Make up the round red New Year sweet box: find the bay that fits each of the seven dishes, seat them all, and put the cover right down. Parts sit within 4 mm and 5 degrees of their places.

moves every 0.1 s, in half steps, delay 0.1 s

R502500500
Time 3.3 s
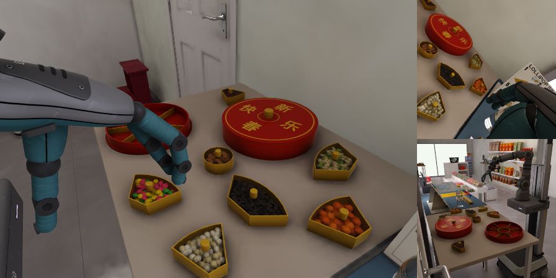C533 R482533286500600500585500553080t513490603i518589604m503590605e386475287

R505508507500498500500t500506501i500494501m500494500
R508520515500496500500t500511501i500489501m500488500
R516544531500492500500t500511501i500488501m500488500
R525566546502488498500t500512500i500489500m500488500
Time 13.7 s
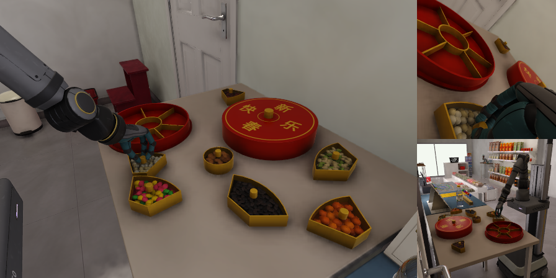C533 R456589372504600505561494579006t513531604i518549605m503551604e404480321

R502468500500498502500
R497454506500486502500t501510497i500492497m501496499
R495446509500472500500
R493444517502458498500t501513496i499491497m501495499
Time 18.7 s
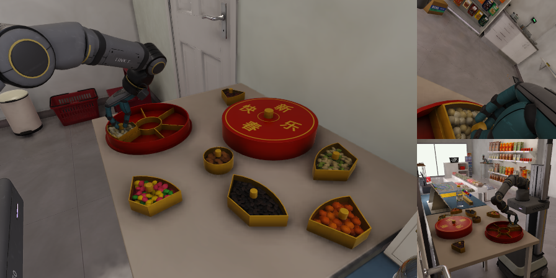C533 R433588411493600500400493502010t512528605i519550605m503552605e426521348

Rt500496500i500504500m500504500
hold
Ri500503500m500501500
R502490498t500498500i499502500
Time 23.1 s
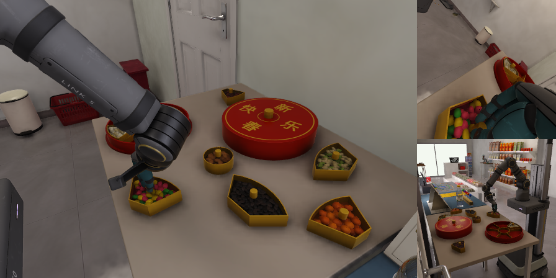C533 R465588348496600505447494585007t513529604i518549605m503550605e430487312

R511430518500532500500
R523430538500554500500t501511496i499493497m501496498
R534442556500568500500t501513495i499492497m501495498
R540462567500576500500t501514494i499491496
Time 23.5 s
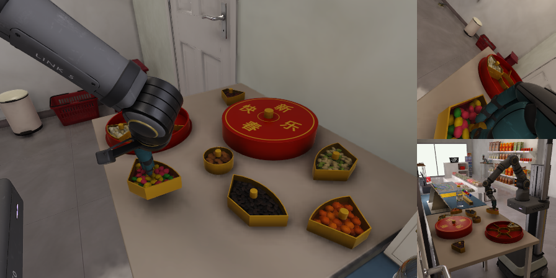C533 R468576352498600505468494594007t513530604i518549605m503550605e422481309

R542478569500580500500
R540490567500580500500t501514495
R538496567500580498500e477496521
R532498568500580498500
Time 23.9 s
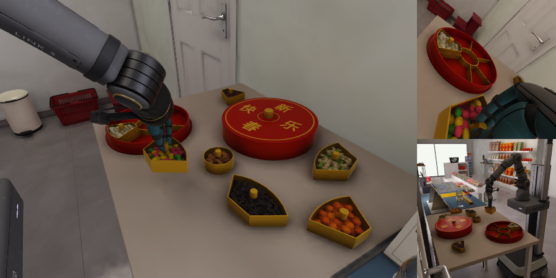C533 R475573364500600505516495599007t513530604i517549605m504550605e417480310

R526500567500580498500
R516500565500576498500
R507502562500572498500
R495502560500568498500
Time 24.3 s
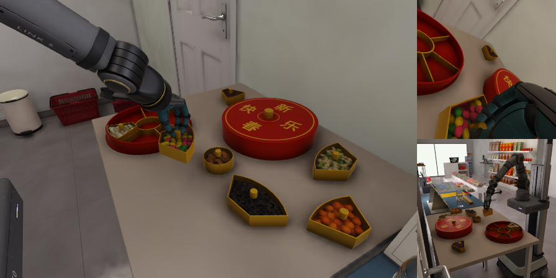C533 R480573376503600504561495579007t513530604i517549605m504550605e412481318

R485500556500564498500e401538602
R480498552500564498500e378562613
R470496550498568498500e357594616
R458492550499574496500
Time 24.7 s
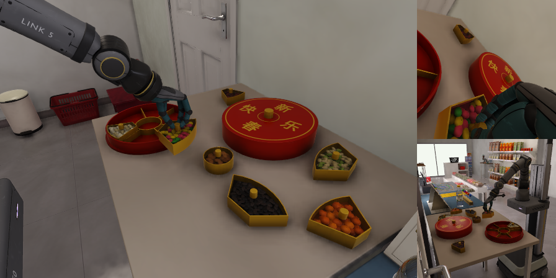C533 R477574386503600503587496548007t513530604i517549605m504550605e393491337

R444490550499578496500
R434494547501580496500
R429500544500582498500
R427504541500582498500
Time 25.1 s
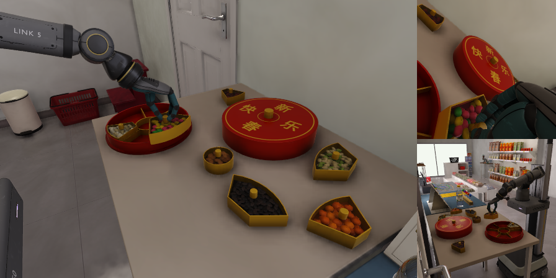C533 R467572395506600500600494502007t513530604i517549605m504550605e373515349

R429508540500574500500i500492497m500494497
R434514536500566500500
R449520527500548500500
R467524517500532500500
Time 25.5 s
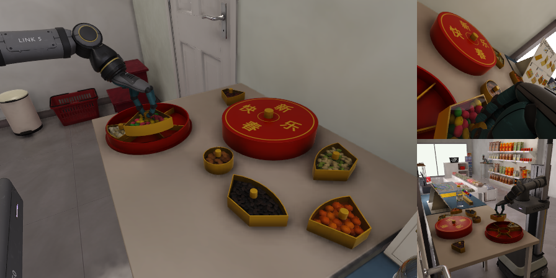C533 R453574402506600498591493459007t513530604i518549605m503550605e374526354

R485518506500516502500
hold
hold
hold
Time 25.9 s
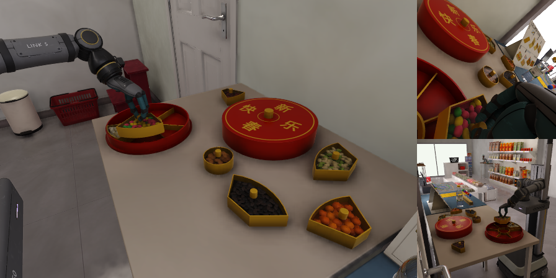C533 R450577404506600496586493450007t513530604i518549605m503550605e375528354

hold
hold
R502504502498500502500
R503510505497502504500
R504520503497502504500
